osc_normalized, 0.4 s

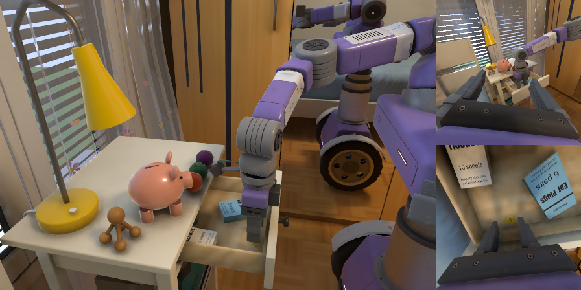R 435 193 39, 0 -1 -100, -2 -100 1, 41. L 220 371 284, 89 -45 -7, -45 -83 -33, 94. Camera 393 712 516, 20 -86 -46, -97 -22 -2

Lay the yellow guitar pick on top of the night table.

[0.000, 0.001, -0.148, 0.000, 0.000, 0.000, 0.12, 0.000, 0.001, 0.000, 0.000, 0.000, 0.000, -1.00]
